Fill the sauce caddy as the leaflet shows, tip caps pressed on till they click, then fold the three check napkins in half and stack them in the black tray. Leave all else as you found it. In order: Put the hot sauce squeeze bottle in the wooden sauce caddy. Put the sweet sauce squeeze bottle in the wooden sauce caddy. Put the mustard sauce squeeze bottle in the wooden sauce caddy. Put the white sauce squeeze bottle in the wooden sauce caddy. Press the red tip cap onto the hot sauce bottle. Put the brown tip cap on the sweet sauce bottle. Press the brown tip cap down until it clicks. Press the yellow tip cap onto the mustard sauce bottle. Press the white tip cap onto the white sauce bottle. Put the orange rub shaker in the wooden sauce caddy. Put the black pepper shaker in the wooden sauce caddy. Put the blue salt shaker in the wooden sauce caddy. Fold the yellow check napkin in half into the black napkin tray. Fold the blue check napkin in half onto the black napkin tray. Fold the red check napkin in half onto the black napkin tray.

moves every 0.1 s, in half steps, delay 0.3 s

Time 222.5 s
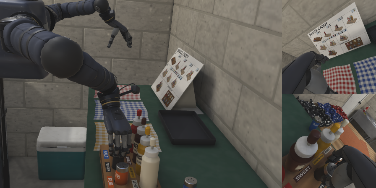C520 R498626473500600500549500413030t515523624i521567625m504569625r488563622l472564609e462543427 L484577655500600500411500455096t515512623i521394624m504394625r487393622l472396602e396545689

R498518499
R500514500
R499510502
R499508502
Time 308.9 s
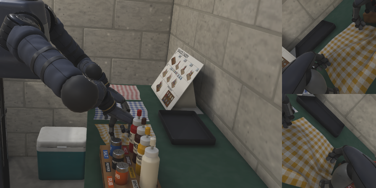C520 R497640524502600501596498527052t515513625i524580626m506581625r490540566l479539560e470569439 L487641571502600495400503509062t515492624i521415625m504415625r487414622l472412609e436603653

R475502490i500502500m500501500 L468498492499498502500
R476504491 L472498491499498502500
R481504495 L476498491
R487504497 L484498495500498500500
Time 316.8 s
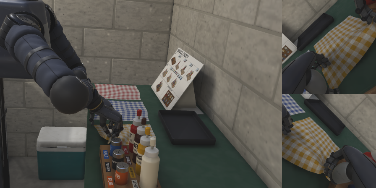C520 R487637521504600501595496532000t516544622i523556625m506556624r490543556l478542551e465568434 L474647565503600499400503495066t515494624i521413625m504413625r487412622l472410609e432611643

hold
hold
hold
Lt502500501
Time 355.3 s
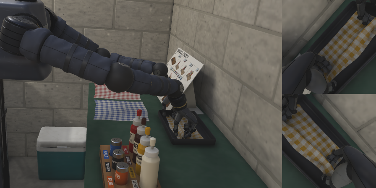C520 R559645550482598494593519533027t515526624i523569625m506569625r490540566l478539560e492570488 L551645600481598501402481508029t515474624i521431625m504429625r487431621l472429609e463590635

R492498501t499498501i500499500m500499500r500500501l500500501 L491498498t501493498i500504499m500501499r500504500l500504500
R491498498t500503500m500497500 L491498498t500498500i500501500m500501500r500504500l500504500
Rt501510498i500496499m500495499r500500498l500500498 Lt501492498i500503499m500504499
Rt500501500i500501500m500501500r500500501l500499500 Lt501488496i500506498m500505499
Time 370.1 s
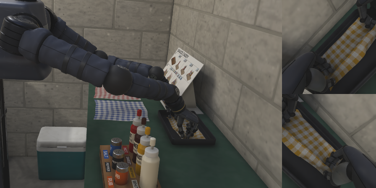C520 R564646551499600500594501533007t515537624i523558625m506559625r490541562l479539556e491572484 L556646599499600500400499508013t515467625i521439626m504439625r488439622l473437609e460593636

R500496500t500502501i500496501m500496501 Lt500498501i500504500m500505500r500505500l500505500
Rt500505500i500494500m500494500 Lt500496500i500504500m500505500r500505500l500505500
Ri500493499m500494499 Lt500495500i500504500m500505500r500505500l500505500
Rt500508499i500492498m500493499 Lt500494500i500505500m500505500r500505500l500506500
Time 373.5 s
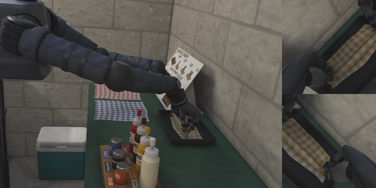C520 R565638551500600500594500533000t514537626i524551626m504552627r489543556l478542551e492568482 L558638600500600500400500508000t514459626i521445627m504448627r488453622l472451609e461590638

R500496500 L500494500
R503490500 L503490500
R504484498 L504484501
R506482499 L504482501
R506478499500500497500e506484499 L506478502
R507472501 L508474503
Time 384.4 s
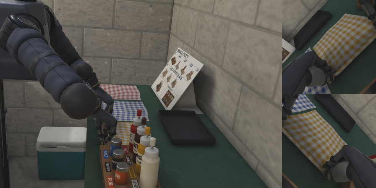C520 R480645527494600498594506534000t514537626i524551626m504552627r489543556l478542551e470575441 L473645577494600500401494508000t514459626i521445627m504448627r488453622l472451609e427606656

R498498499500500500500t501492499i499506498m501510500l501499507 L499498502t501511499i500493499m500491499r501493499l500489500
R498492499501500498500t500495500i500506499m500505501r500500502 L498494499500500497500t500506499i500497499m500496500r501497499l501496500
R500488500502500497500t500488499i500512499m500511500r500500502l501499503 L501488498t500512499i500490499m500490500r500491500l501491500
R502486501t500485500i500517501m500514500r500500502e504490498 L501486498500500497500t500515500i500485500m500486500r500487500l500487500
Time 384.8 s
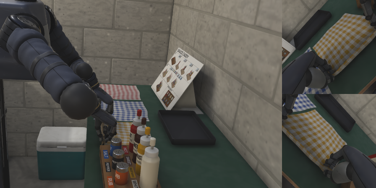C520 R480645526494600498594506534001t515539625i524555626m506555625r490541562l478540556e470575441 L473645577494600500401494508001t515460625i521444626m504445625r487445622l472444609e427606656

R504484501501500498500r500500502e506488499 L506480499500500497500m500487500l500488500
R506480499501500496500i500507500e502488497 L508478499498500496500r500489500l500490500
R511480499501500496500 L513480500499500494500
R516482500501500496500r500500501 L517484501501500496500
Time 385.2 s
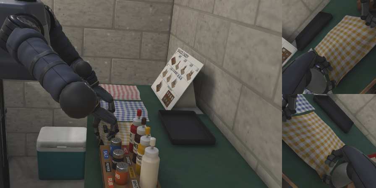C520 R480642526496600499594504533031t515524624i524570625m506570626r490541565l479539560e469574440 L473642577496600500400496508030t515476624i521430625m504431625r488433621l472430610e427606656

R522490502501502496500 L526490500501498496500r500499500
R528496504502502494500 L531498499499498494500
R530500504502502494500 L533502500499498494500
R532502502501502496500 L533502500499498494500
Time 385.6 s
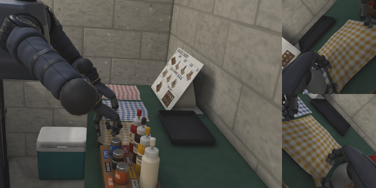C520 R483638526499600499594501533040t515519624i524574625m507574626r490541566l479539560e470571439 L477638577499600500400499508040t515481624i521426625m504426625r488425621l472424610e429605656

R529502502501502496500 L532502502499498494500
R529502502504502495500 L530502501499498494500
R524502501502502497500 L527502501
R520502500500502497500 L522502502500498497500
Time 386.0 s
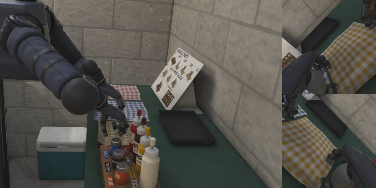C520 R490638527502600500595498532040t515519624i524574625m507574626r490541566l479539560e470571440 L484638577503600500400503506040t515481624i521426625m504426625r488425621l472424610e431605655

R516502502500502497500 L517500501
R512502501 L512500501500500497500
R504500501501500498500 L507500501
hold
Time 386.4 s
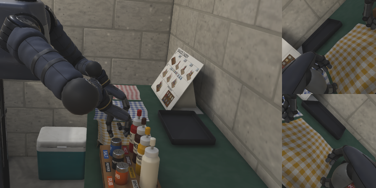C520 R495639527505600501595495530040t515519624i524574625m507574626r490541566l479539560e471571440 L489639577505600499400505505040t515481624i521426625m504426625r488425621l472424610e432605654

hold
hold
R500506500 L498506499
R500514500 L498512499
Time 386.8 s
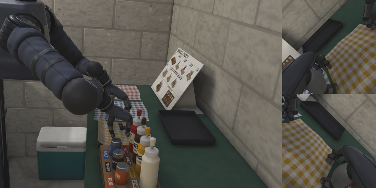C520 R496639527506600502595494530040t515519624i524574625m507574626r490541566l479539560e471571440 L491639577506600499400506505040t515481624i521426625m504426625r488425621l472424610e433605654

R499518502500498500500e503502502 L500518500
R500518500 L500518500500502500500
R500518500 L499520502e499498504
R500518500500498500500 L502518501
R500518500 L502518501
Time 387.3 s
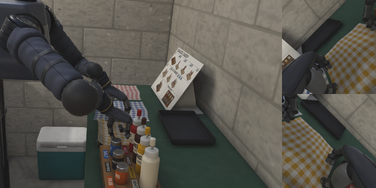C520 R496641527506600502595494531040t515519624i524574625m507574626r490541566l479539560e471572441 L491641577506600499400506505040t515481624i521426625m504426625r488425621l472424610e432605653

R500518500 L500518500
R497518500 L498518499500502500500
R500514500 L500516500
R500512500 L500512500
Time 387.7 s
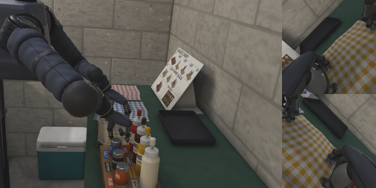C520 R496645528506600502595494532040t515519624i524574625m507574626r490541566l479539560e471573441 L491645577506600499400506506040t515481624i521426625m504426625r488425621l472424610e432605654

R500510500 L499510502
R501512498 L502512501
R501514498t501501500m500499500 L503514502i500501500r500503500l500503500
R504514498t501505499i500498500m500497499r500500499l500500499 Lt501496500i500503500m500501500r500506500l500506500
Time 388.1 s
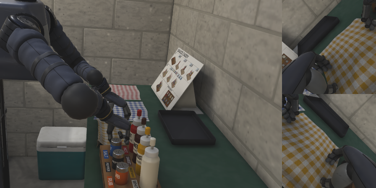C520 R496648528506600502595493532040t515519624i524574625m507574626r490541566l479539560e470575442 L491648577506600499400506507040t515481624i521426625m504426625r488425621l472424610e431606654

R506514499t502512498i500495499m500494498r500500497l500500498 L505514504t501489499i500506499m500503499
Rt502522495i499490498m499490497l501500497 L508514503t502479496i500511498m500506499
R510512500t503525494i499490498m499490497r500500497 Lt503476494i499511497m500506498r500502500l501502500
Rt504532490i499488497m499489496r500500497l501501497 L512514504t504470491i499512497m501507498r500503500l501502500
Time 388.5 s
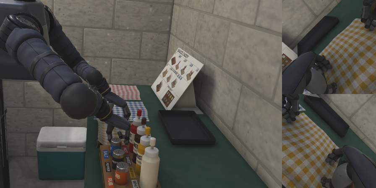C520 R495648528506600502595494532039t514520624i524574625m507573625r490541566l479539560e470575442 L491648577506600499400506507038t514480624i521427625m504426625r488428621l472427610e431606654

R512506501t502518494i499492498m500492498r500500497 L513510503t502484495i500507498m500506499r500505500l500504500
R506504499t500501501i500498500m500498501r500500497l500500498 Lt500501501i500500501m500502501r500505500l500505500
R504502498t499495504i500501502l500500498 L503504502t498520507i500490504m500496503r500499500l500499500
Rt499492504i500502502m500503502r500500501l501500500 Li500488504m500495503
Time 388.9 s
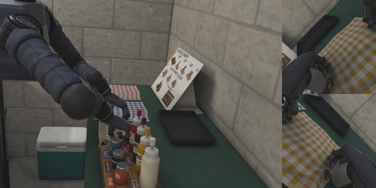C520 R496649528506600502595494532003t517543618i523561623m506561621r490540562l479539556e470576442 L491649577506600499400506507006t517458619i520440622m504434623r488432621l473430610e431606654

R506504499t499488504i501504502m501505502l500500503 L508506503t499513504m500496503r500498500l500498500
R507506498t499486504i501506502m501506503r500501505 Lt498512503i501492502m500498502
R504506498t499486504i501507502 L503510502t498513503m500499502
Rt498485504i501506502l500500502 Lt497513503
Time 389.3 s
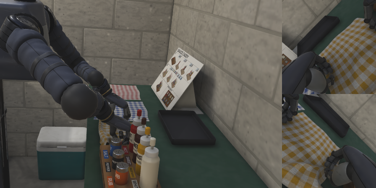C520 R497649528506600502595493532001t516542620i522559623m506559622r490540560l479540554e471575442 L492649577507600499400507507011t517462621i521438624m504435624r488434621l473432610e431606654

Rt497484504i500502501m500502501r500500502 Lt497514503i500500501
Rt497483504m500502501l500500502 Lt497514503i500503499
R497510498t497482504m500502501r500499501 Lt496515503i500504499
Rt497481503 Lt496515503i500503499
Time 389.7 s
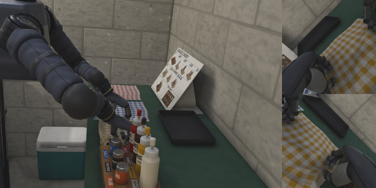C520 R498649528507600503595493532012t517538622i524565625m506564625r490541564l479540558e471575442 L494648577507600499400507507018t517466623i521430626m504435626r488434621l472432610e431606653

Rt496480503 Lt496516503i500502500
Rt496479503 Lt495517502m500499499
Rt496478503m499501500 Lt495517502m500501499
Rt496477503 Lt495518502m500501499
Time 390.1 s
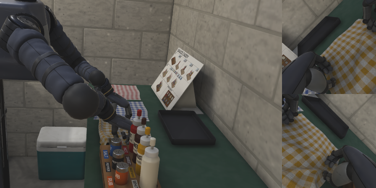C520 R499648529507600503595493532016t516535623i523566626m507566626r490540566l478539559e471575442 L494648577507600499400507507019t516468624i521434626m504434627r488434621l472432610e432606653

Rt496476502m500501499 Lt495518502
Rt496476502 Lt494519502
Rt496476502
Rt496477502 Lt494520502
Rt496475502 Lt494522502i500499500m500499500r500499500
R491510495m500501501 L492510504t494522501
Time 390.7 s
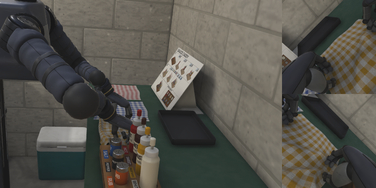C520 R499648529507600503595493532020t516531624i523566626m506566625r490540566l478540559e471575442 L494648577507600499400507506019t516469624i521435626m504434625r488434621l472432610e432606653

R489506494t496475501 L492506504t494522501
R492500494498500503500 L492500504
R494494495e504488498 L493494502500500503500t496515500
R497484498t499490500 L497486500500500503500t498507500
R500478500500500500500t502509500 L500478500t502492500
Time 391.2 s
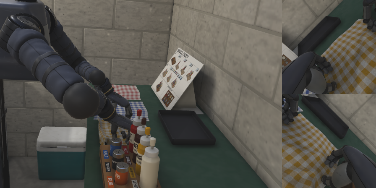C520 R499648528506600502595493532031t513520625i523566626m506566625r490540566l478540559e471575442 L494648577507600499400507506031t513480625i521434626m504433625r488433621l472432610e432606653

R500480500500500503500t503518500 L500478500t504485500
R500482500t503506499i500510500m500509500 L502482501502500501500t504490499i500495500m500496500r500496500l500495500
R506482502498500503500t502488499i500524500m500523500 L498482499500500503500t503504499i500487500m500487500r500488500l500487500
R512480501496500505500t501478499i500528499m500527499 L492480497501500506500t502516499i500479500m500484500r500484501l499479499
